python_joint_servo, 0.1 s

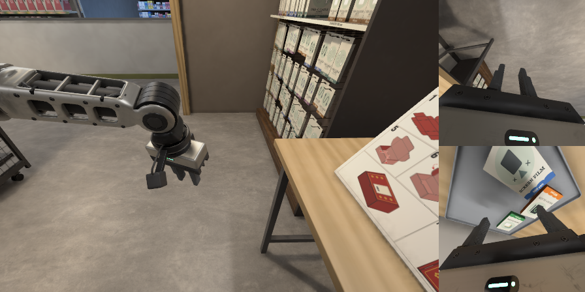R joints 112 96 -107 79 83 -71 6, 384 -656 71, 35 -17 -92, 38 93 -3, 100. L joints 108 51 -108 124 83 -74 65, 413 176 64, 26 -3 -97, 13 99 0, 30. Torso joints 281. Base. Camera 124 23 389, 78 21 -59, 26 -97 0
right.servo_j([1.950, 1.676, -1.870, 1.386, 1.449, -1.246, 0.105])
right.gripper.move(0.100)
left.servo_j([1.879, 0.896, -1.882, 2.156, 1.453, -1.297, 1.138])
left.gripper.move(0.030)
torso.move(0.281)
base.move(0.000, 0.000, 0.000)

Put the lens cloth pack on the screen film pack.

right.servo_j([1.904, 1.576, -1.880, 1.306, 1.357, -1.199, 0.448])
